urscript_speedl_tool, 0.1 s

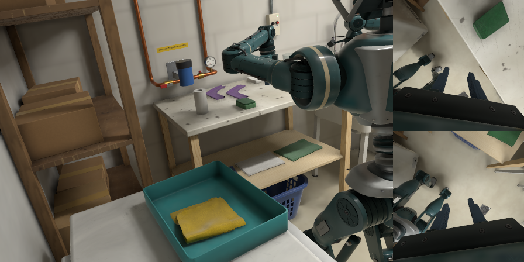R 594 355 1247, -2 100 0, 45 1 89, 44. L 279 357 1362, 0 100 1, 44 -1 90, 44. Base. Camera 1390, -5 38 92, 99 14 0

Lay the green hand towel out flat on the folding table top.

speedl(in_tool([0.000, 0.000, 0.000, 0.00, 0.00, 0.00]), a=5) # right
rq_move(153) # right
speedl(in_tool([0.000, 0.000, 0.000, 0.00, 0.00, 0.00]), a=5) # left
rq_move(154) # left
set_base([-0.008, -0.005, -0.08])
